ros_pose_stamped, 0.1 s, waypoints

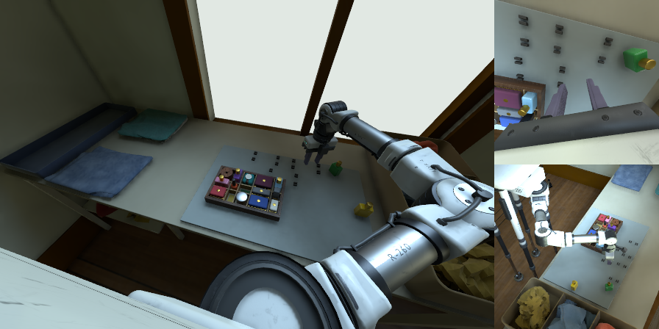R 780 -117 121, -1 1 -100, 41 -91 -1, 38. Base. Camera 247 20 620, 65 18 -74, 26 -97 0
pose: {position: {x: 0.7798, y: -0.1173, z: 0.1207}, orientation: {x: -0.977, y: -0.211, z: 0.002, w: 0.004}}
gripper: {position: 0.0378}
base: {forward: 0.0000, left: 0.0000, turn_left: 0.000}

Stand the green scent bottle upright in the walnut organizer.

pose: {position: {x: 0.8345, y: -0.2340, z: 0.1194}, orientation: {x: -0.958, y: -0.286, z: -0.001, w: 0.003}}
base: {forward: 0.0005, left: -0.0001, turn_left: 0.001}
